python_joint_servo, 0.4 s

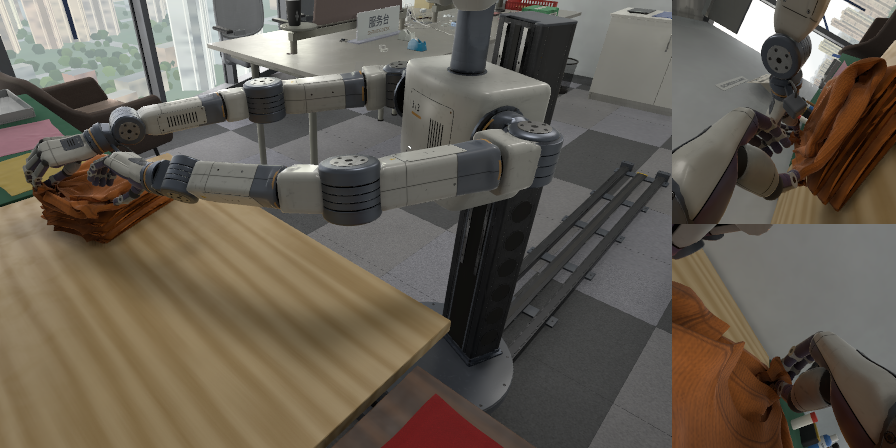R joints 86 18 -87 21 87 -15 -28, 916 -301 899, 61 -25 -75, 77 43 48, 1, tips 13 44 122, 21 59 125, 4 61 126, -13 54 122, -28 55 109. L joints 90 1 -101 49 136 -2 -61, 773 -170 919, 62 -37 -69, -24 74 -62, 31, tips 15 -24 124, 21 -70 125, 4 -70 125, -12 -70 121, -28 -72 109. Torso joints 537. Base. Camera 683 783 1387, -33 -77 -55, -92 40 0
right.servo_j([1.508, 0.311, -1.526, 0.374, 1.512, -0.268, -0.485])
right.gripper.move(0.001)
right.move_thumb(0.013, 0.044, 0.122)
right.move_index(0.021, 0.059, 0.125)
right.move_middle(0.004, 0.061, 0.126)
right.move_ring(-0.013, 0.054, 0.122)
right.move_little(-0.028, 0.055, 0.109)
left.servo_j([1.578, 0.014, -1.764, 0.859, 2.377, -0.043, -1.067])
left.gripper.move(0.031)
left.move_thumb(0.015, -0.024, 0.124)
left.move_index(0.021, -0.070, 0.125)
left.move_middle(0.004, -0.070, 0.125)
left.move_ring(-0.012, -0.070, 0.121)
left.move_little(-0.028, -0.072, 0.109)
torso.move(0.537)
base.move(0.000, 0.000, 0.000)

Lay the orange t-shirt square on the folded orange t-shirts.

right.servo_j([1.509, 0.311, -1.527, 0.374, 1.510, -0.268, -0.483])
right.gripper.move(0.000)
right.move_thumb(0.018, 0.064, 0.113)
right.move_index(0.020, 0.045, 0.119)
right.move_middle(0.004, 0.051, 0.122)
left.servo_j([1.874, 0.031, -2.163, 1.106, 2.634, 0.123, -0.815])
left.gripper.move(0.039)
left.move_thumb(0.015, -0.019, 0.124)
left.move_index(0.021, -0.074, 0.125)
left.move_middle(0.004, -0.075, 0.125)
left.move_ring(-0.012, -0.075, 0.121)
left.move_little(-0.028, -0.077, 0.109)
